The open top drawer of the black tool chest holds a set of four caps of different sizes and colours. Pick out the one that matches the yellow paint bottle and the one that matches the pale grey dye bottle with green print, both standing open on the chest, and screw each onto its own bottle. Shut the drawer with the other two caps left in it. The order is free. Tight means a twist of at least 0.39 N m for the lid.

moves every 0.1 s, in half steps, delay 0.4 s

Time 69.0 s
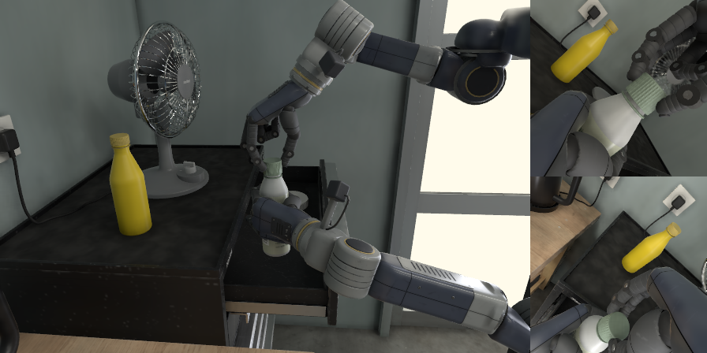C522 R500554400500600500400500505023t506527623i524562625m507566625r490542557l479541551e543510477 L502573413504498600600508497000t518453613i520444617m505466596r489456608l456407607e598605350

R502498501500516500500 L502498499500496500500
hold
hold
R502500499500506500500t521533486i495482493
R501500496500510500500
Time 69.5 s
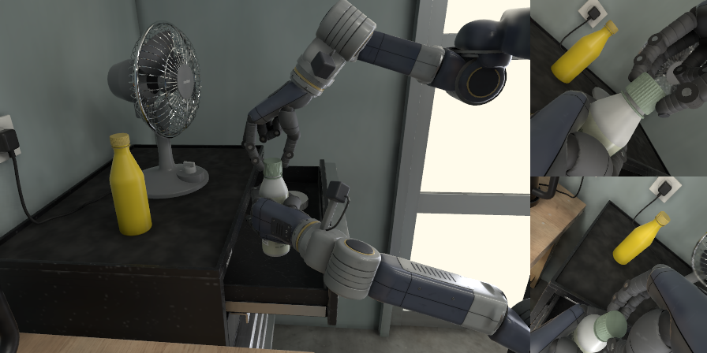C522 R500554401500600500402500521022t508527623i525564625m506564625r490543556l478542550e543508472 L502573413503498600600508497000t518453613i520444617m505466596r489456608l456407607e598606350

R503498495500516500500 L504498501
R503498497500520500500 L504498501498494501500t502479488
R502498499500514500500 Lt502479487l499500500
R500498500500508500500 Lt501478487l498500499
Lt500478487l497500499
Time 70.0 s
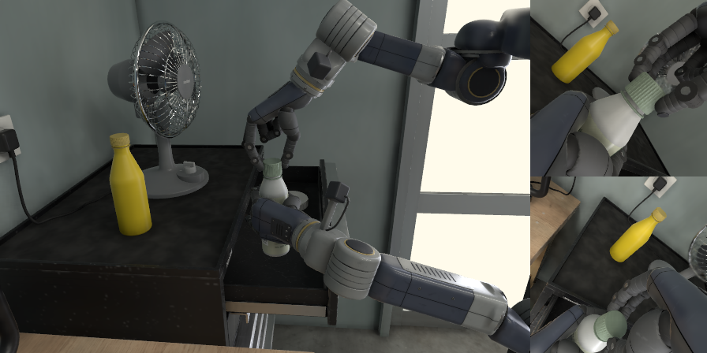C522 R500554400500600500403500525022t508527623i524564625m506564625r490543556l478542550e543508470 L501573413503498600600508497000t518453613i520444617m505466596r489456608l456407607e598606350

R502500501 Lt499478487l497499499
hold
R502498501500504500500 Lt498478487
R502498499500510500500 Lt502479488
R501498498500516500500 Lt501479488l499500500
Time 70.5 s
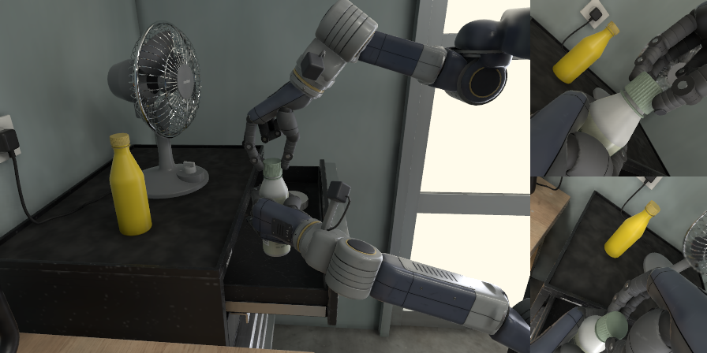C522 R500554400501600500405500531023t511526624i523564625m506564625r490543556l478542550e543508468 L501573413503498600600508498000t519453613i520444617m505466596r489456608l454409608e599606350

R501500498500518500500 Ll498500499
R502500499501518502500 Lt500478487l497500499
R502498501501514502500 L503498503499496502500t499478487l497499499
L503498503t498478487l497498498
Lt497478487
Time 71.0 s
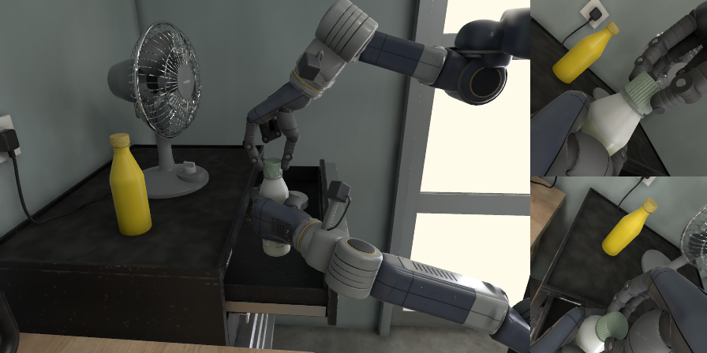C522 R500554400501600500407501537023t511526624i523564625m506565625r490543556l478542550e543508466 L502573413503498600600508498000t519453613i520444617m505466596r489456608l452406606e599606350

hold
Rt513526492i498487496m499487495
Rt506509499i499496499m500495499
Rt501499500i500501500m500501500
R502498499t502498500i500503500m500502500
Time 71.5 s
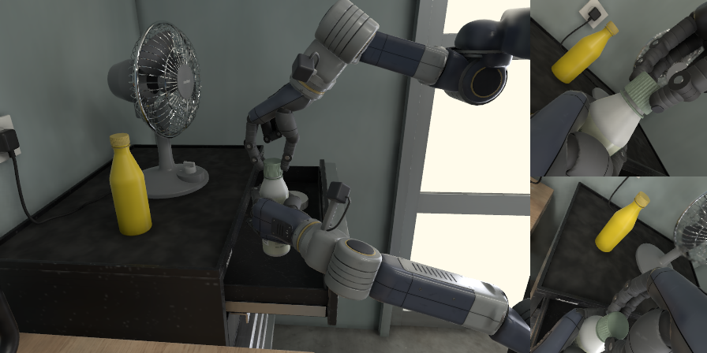C522 R500554400500600500409500542024t511526624i523563625m506565625r490543556l478542550e542508465 L502573413503497600600508497000t518453613i520444617m505466596r489456608l450408606e599606350

R502496499t502498500i500504500m500503500
R502488501t502497500i500505500m500504500
R504476501t503490500i500512500m500511500r500499504l500499503e506482498
R505462505t504483500i500519500m500519500r500499503
R513454511t503479500i500524500m500524500r500498507l501498506 L500498500
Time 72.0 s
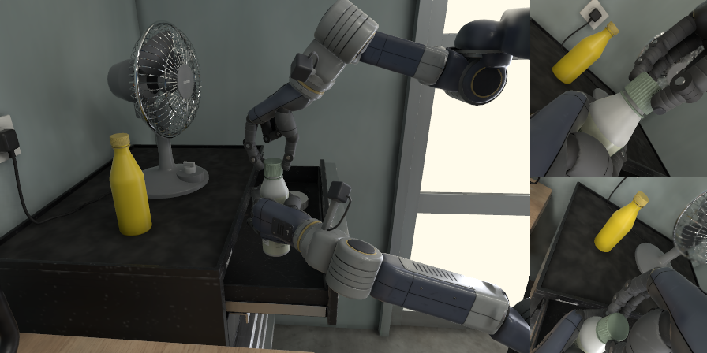C522 R500554400500600500410500544030t510522624i523566625m506568625r490543556l478542550e542508464 L502573413502498600600508499000t518453613i520444617m505466596r489456608l450408606e599606351

R537462533t502478500i500526500m500526500r500499504l501499503 L492488500
R559480554500498500500t501484500m500516500 L480476502
R574504562500492500500t501492499r500500502l500500502 L468462505
R582524556502484501500 L455452504500498500500
R583546537503470503500r500500502 L442450502500494500500e423476457
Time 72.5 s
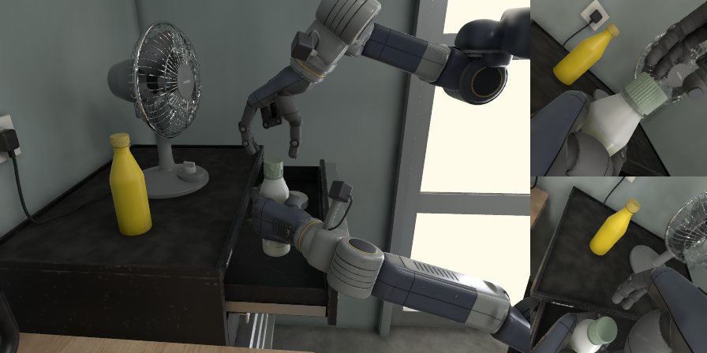C522 R504545403500600500410500544083t514498625i524596626m506596626r490541562l479540556e545503467 L500572413501498600600509499000t518453613i520444617m505466596r489456608l450408606e598606350

R582564516505458503500r500500502l500500502 L434452500500494500500e418468461
R579572500505450503500 L425468501501494502500e422468474
R577576493505446505500 L421488502501492502500e431470491
R575578493505446505500l501500501 L427508515500492500500e443474504
R573576494505446505500 L438518530500494500500
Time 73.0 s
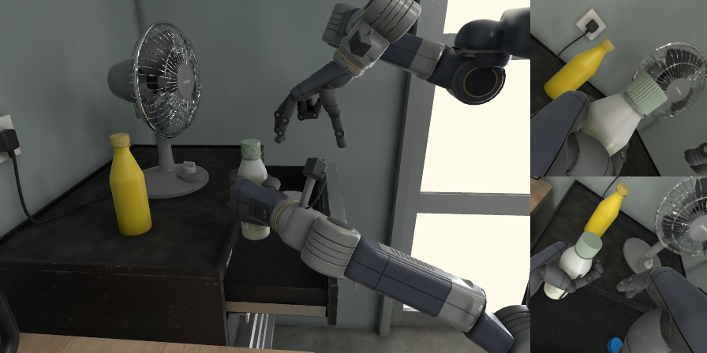C522 R525554414497600502403496523096t515490624i524604625m506603626r490541565l478539558e547506485 L486561414499497600600509501000t518453613i520444617m505466596r489456608l450408606e580600340

R573576494505446505500 L459516547500496500500
R575576493504446505500e494556508 L480510560500496500500
R574576491504446507500e491554505 L492510560
R571576492504448507500e493540498 L498512552
R556576492503456503500e498538499 L501518531
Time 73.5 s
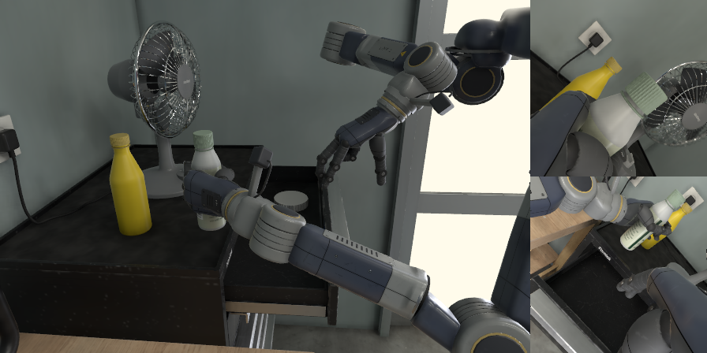C522 R542573412490599504403492476096t515490624i524604625m506603626r490541566l479539560e546515489 L468562419494497600599509506000t518453613i520444617m505466596r489456608l450408606e565594342

R540576495502466501500e498538501 L501526512
R516568498501482502500e499536502 L502524501
R498556499501494502500 L502520499
R492540500 L502516499
R492526502500500500500 L504508501
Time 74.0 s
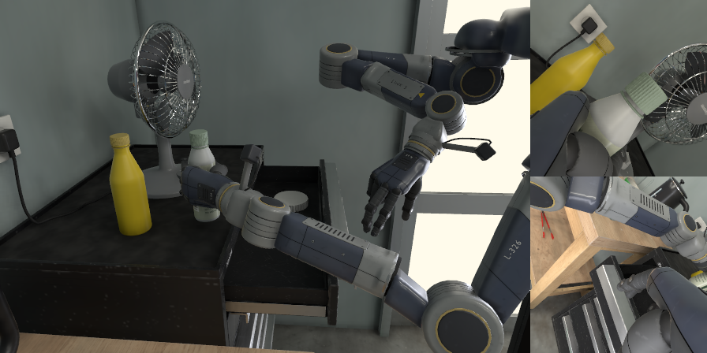C522 R560597410484599502427489432096t515490624i524604625m506603626r490541566l479539560e544528488 L466567432493496600599509507000t518453613i520444617m505466596r489456608l449408606e562594348

R496514501 L504504501
R500504500
hold
hold
hold
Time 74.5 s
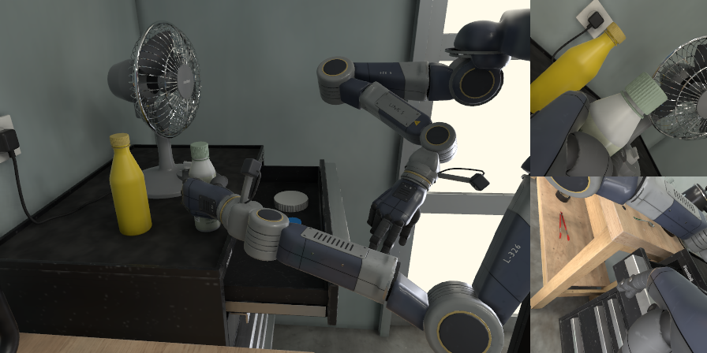C522 R559608410483599502429489430096t515490624i524604625m506603626r490541566l479539560e544534489 L466571432493496600599509507000t518453613i520444617m505466596r489456608l449408606e564595349

hold
hold
R499498498
L502498499
R502500499
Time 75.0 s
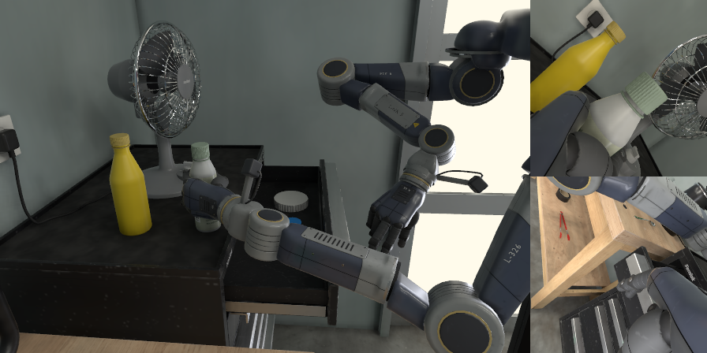C522 R559608410483599502429489430096t515490624i524604625m506603626r490541566l479539560e544535489 L466571432493497600599509507000t518453613i520444617m505466596r489456608l449408606e564595349

hold
hold
Lt499513503i499494499m500492509r499489507l508500501
Lt502527508l508501502
Lt505529508i498487504m500492509r500489506l508501502
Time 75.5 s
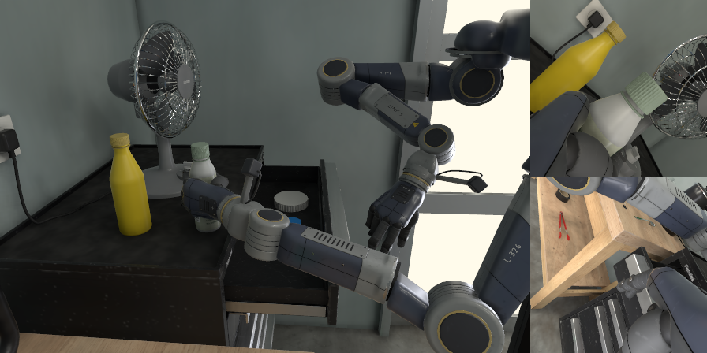C522 R559608410483599502429489430096t515490624i524604625m506603626r490541566l479539560e544535489 L466571432493497600599509507000t518453613i520444617m505466596r489456608l449407606e564595349

Lt507521506i498488504m500491509r500488505l505495499
Lt499515503i500487503m500490508r500487505l505494498
Lt494511503i501487502m500490508r500487504l505494498
Lt493509502i502488502m500489507r500487503l506496498
Lt496509502i502493502m499489507r500486502l506497498
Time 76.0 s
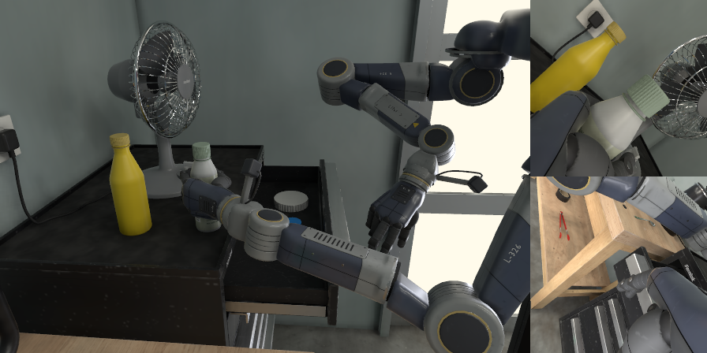C522 R559608410483599502429489430096t515490624i524604625m506603626r490541566l479539560e544535489 L466571431493497600599509507018t521478621i518434619m505458606r489444616l459409608e564595349

Lt498510501i501496502m499488506r500486501l507498499
Lt499510499m500488505r499486501l505501500
Li500497501m500487504r499486500l503501501
Li500496501m500487504r499487499l501499500
L502498499m500486503l500499500
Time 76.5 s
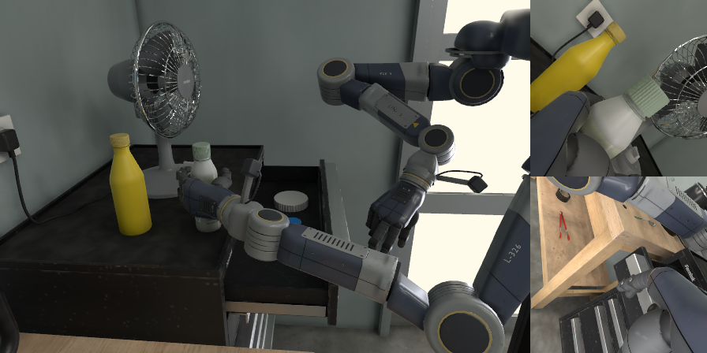C522 R559608410483599502429489430096t515490624i524604625m506603626r490541566l479539560e544535489 L466571431493497600599509507056t516498625i520416623m504438620r489419622l469402605e564595349

R496500499 L504498491i500497501m500486502l500499500
R487500499 L505498480i500497500m500486501r500498500
R480500502 L506498469i500496501m500487500
R471500502e505476517 L505496459t500501500i500496500m500489499
R461500503e509472523 L505494451501502502500i500496500
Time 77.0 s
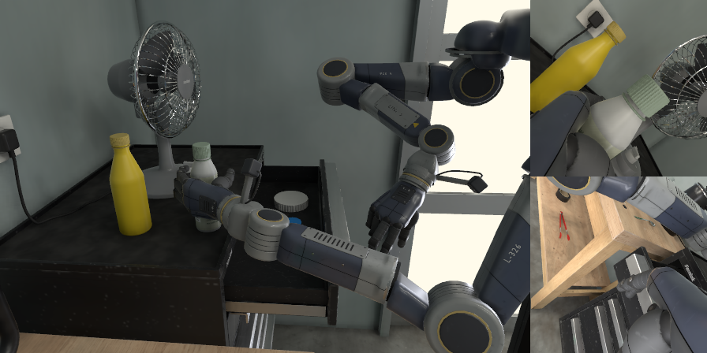C522 R559608410483599502429489430096t515490624i524604625m506603626r490541566l479539560e544534489 L466571431493497600599509507074t515504624i520411625m504419626r487402622l472402606e564595349

R449500504e512468526 L505494446i501496500
R433500507m499503499e513466525 L505496446
R419502509m498505499e513464525 L504498447i500497500
R413502508m497507499e511466518 L505498445
R415502508e509472508 L509496443i500499500
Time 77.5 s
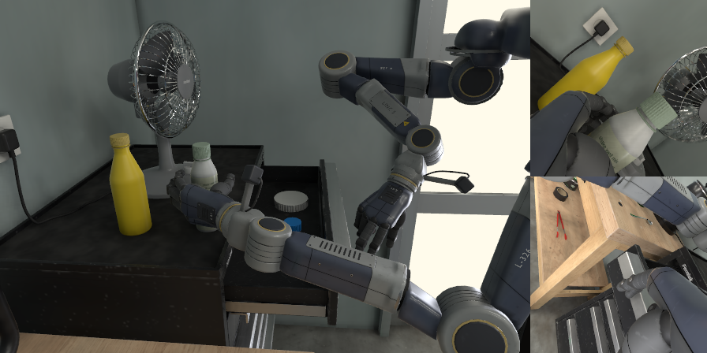C522 R551608410483599501430489429096t515490624i524604625m508600626r490541566l479539560e546528494 L467570420494496600599510507086t515505624i520405625m504402625r487401622l472403606e567596345

R419500507500502500500m497508499e505472505 L519486443
R421500508e503472497 L529480442
R421500508e499472490 L538476443
R421500508m498507498e498476484 L540474445
R425500507e495478481 L538474445
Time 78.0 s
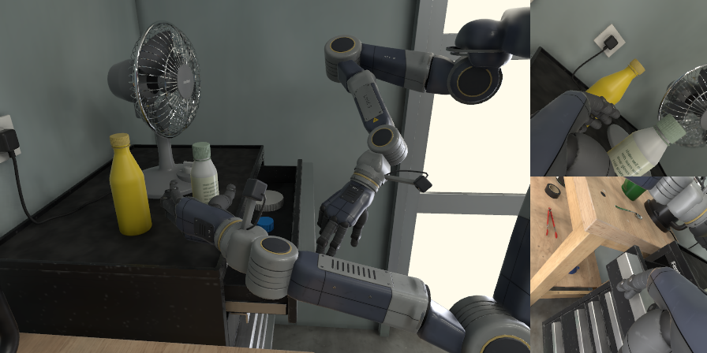C522 R528608413483598501430489430096t515490624i524604625m506602626r490541566l479539560e549520498 L469569403494496600599510507089t515505624i521401625m504401625r487401622l472403606e572597341

R433500507e494482479 L538474443
R452498505e495486483 L538472443
R470498504e497492488 L538474445
R482498501m500501500e497494488 L538474450
R488500501m501496501e497496490 L534476457
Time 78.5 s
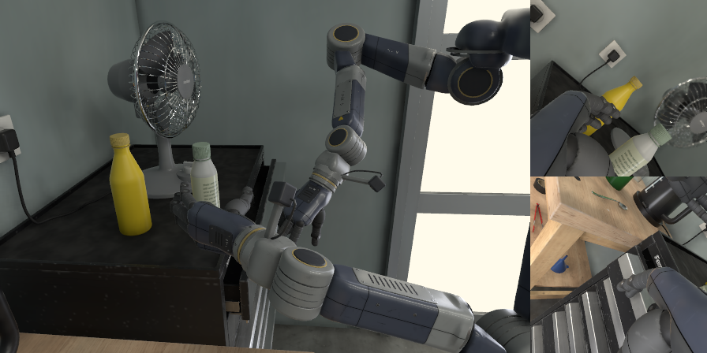C522 R508608414483598501430489430096t515490624i524604625m506605625r490541566l479539560e548514494 L480562387493497600599510507089t515505624i521401625m504401625r487401622l472403606e580600337

R488500503m501497501e498496492 L526482468
R488500503m500498501e498496492 L518488476
R491502505e498496494 L509494487
R497504505m497502500
R509504504
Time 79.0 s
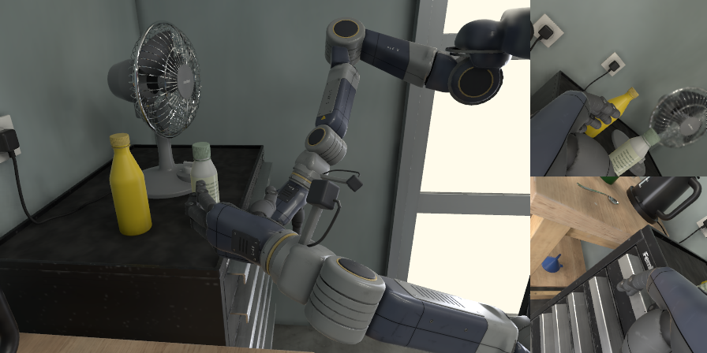C522 R502607415482598501430488429096t515490624i524604625m507604625r490541566l479539560e548512492 L489556374493497600599510507089t515505624i521401625m504401625r487401622l472403606e585601335

R525502501m496503500
R546496499m497502500
R563486496m500501500
R571466494m501500500e512480511
R569448495e516458504
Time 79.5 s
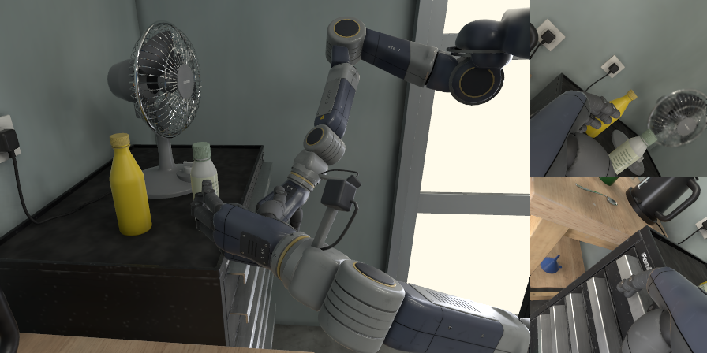C522 R504608415482598501430488430096t515490624i524604625m506604626r490541566l479539560e548513493 L489555372494496600599510507089t515505624i521401625m504401625r487401622l472403606e585600335

R557450496m501499500
R543462496e512476507
R522478498
hold
R502500501
